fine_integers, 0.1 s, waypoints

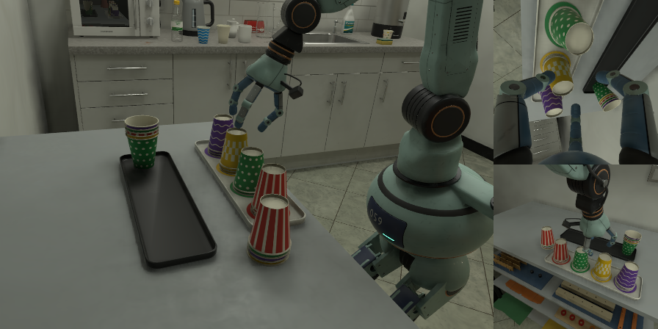R 414 -113 1001, 38 -10 -92, 90 -17 39, 71, tips 0 -44 147, 37 22 147, -37 21 147. Base. Camera 756 667 1306, -37 -82 -44, -92 38 7
41402,-11298,100051,21612,17762,3329,7066,0,-4387,14702,3725,2179,14684,-3722,2146,14655,0,0,0

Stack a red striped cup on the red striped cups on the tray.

42391,-3612,99866,20562,19386,3794,7067,0,-4384,14707,3752,2204,14688,-3714,2197,14660,-36,-39,0
